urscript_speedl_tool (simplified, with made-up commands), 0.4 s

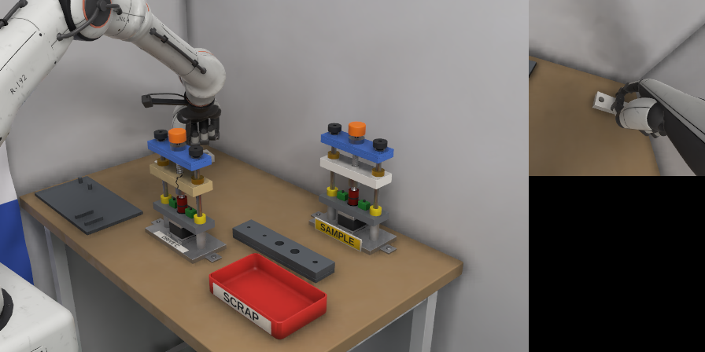R -182 627 1411, 0 100 0, -23 0 97, 0, tips 46 111 134, 41 156 172, 7 57 91, -14 53 83, -31 53 78. Base. Camera 651, 0 42 91, 100 1 0

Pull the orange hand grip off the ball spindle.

speedl(in_tool([-0.013, -0.044, -0.001, 0.00, 0.00, 0.00]), a=5)
rq_move(255)
set_thumb([0.000, 0.000, 0.000])
set_index([0.000, 0.000, 0.000])
set_middle([0.000, 0.000, 0.000])
set_ring([0.000, 0.000, 0.000])
set_little([0.000, 0.000, 0.000])
set_base([0.000, 0.000, 0.000])
